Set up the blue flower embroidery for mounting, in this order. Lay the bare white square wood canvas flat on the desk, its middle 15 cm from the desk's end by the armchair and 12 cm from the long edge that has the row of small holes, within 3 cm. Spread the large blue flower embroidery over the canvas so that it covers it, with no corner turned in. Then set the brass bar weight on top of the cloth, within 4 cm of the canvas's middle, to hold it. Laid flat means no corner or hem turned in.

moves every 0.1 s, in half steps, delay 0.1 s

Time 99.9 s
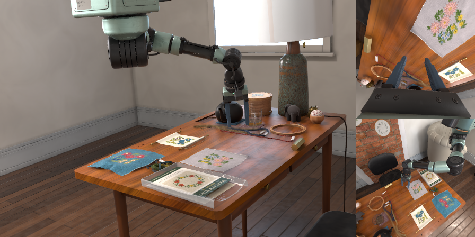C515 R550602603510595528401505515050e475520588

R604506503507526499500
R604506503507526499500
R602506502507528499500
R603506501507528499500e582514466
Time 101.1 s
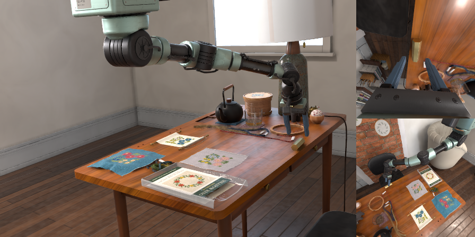C515 R598615604521592532417500556053e514534569

hold
R500504500
R500524500
R500546500500498500500
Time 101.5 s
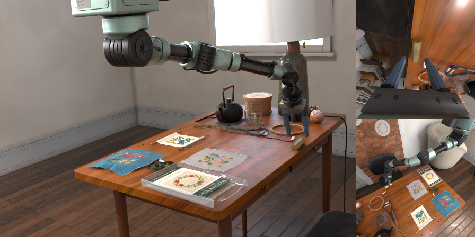C515 R598617604521592532417500556053e514536568

R500550500
R500540500
R500522500
hold
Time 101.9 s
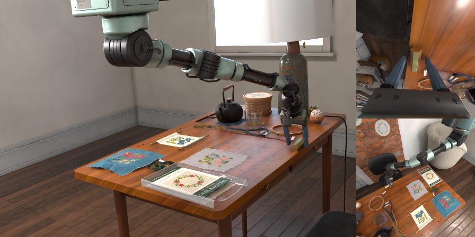C515 R598626604521592532416500555053e516541564

hold
R500500500500500500460
R500500500500500500460
R500500500500500500460
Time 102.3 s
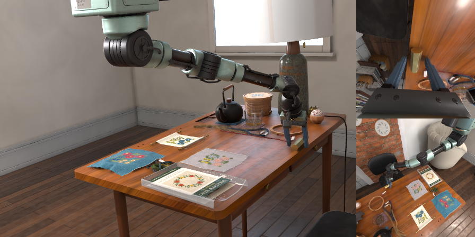C515 R598626604521592532417500555037e516541564

R500500500500500500464
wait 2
R500496500
R500478500e495480513
R499456502
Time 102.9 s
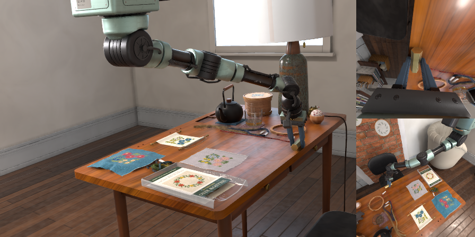C515 R598625604521592532417500555027e516539565

R495444502
R490442497
R485446499
R480456499
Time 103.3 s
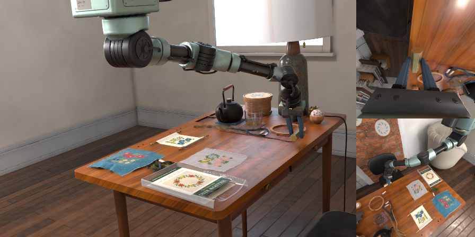C515 R596614604521592532417500555026e511532572

R487474500
hold
hold
hold
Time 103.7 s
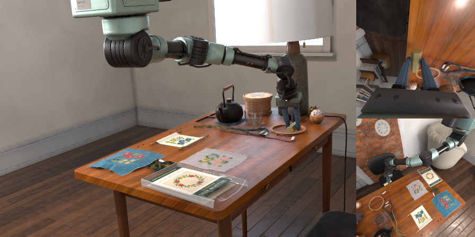C515 R594609604521592532417500555026e509530574

R470494501e471486521
R437490504e439474541
R411488507e410474549
R398486507500502500500e400474546
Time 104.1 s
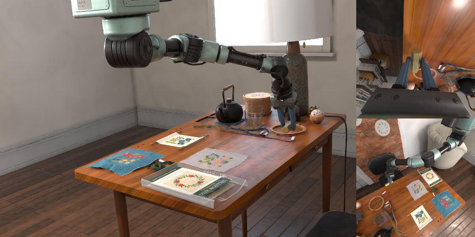C515 R585608605521592532417500555026e497526581

R394486507e400472537
R392486506499502502500e401470528
R392486506e399474518
R392486506e396476510
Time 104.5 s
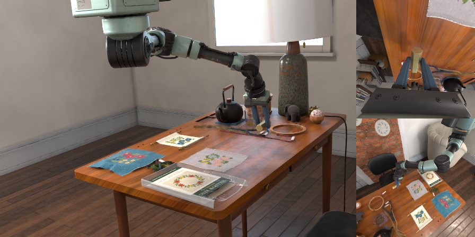C515 R562606606522592532418500557026e474520588

R394486505500502500500e398476502
R394490502e398478493
R392492501500502500500e400476485
R393494499e402472477
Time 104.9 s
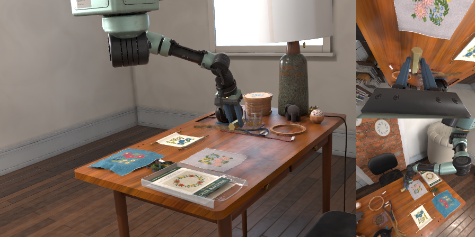C515 R538603607522592532418500557026e451515587

R393496499500502500500
R394500496499502502500
R394500496499502502500
R394504493e412476448
